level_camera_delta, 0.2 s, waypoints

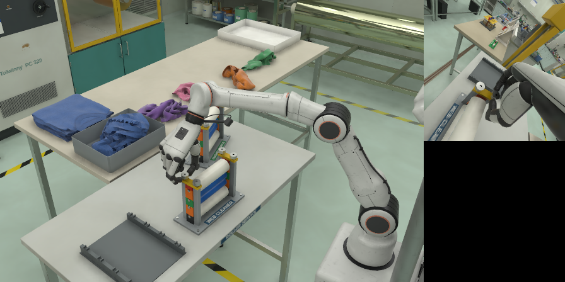R -93 919 1183, 0 100 -1, -65 -1 -76, 14, tips 24 42 155, 25 92 157, 9 62 105, -14 57 93, -31 57 83. Base. Camera 1103, 0 54 84, 100 0 0

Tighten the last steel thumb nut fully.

R500499500500500500499t500500500i500500500m500500500r500499501l501499502 B500500500
